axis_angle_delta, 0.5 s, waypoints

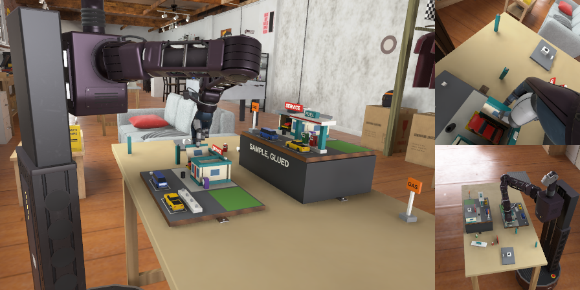R 300 -166 937, -29 -36 -89, 28 85 -44, 2, tips 12 28 104, 13 47 106, 5 37 53, -8 36 47, -18 36 43. Base. Camera -262 -965 1187, 61 75 -25, 78 -62 3

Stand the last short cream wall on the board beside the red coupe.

position: -0.2 -0.2 0.1; rotation: 0.94 -0.33 0.02 0.9; gripper: 0.0; thumb: 0.2 1.2 -0.3; index: 0.2 -1.3 -0.5; middle: 0.0 0.0 0.0; ring: 0.0 0.0 0.0; little: 0.0 0.0 0.0
base: 0.0 0.0 0.0
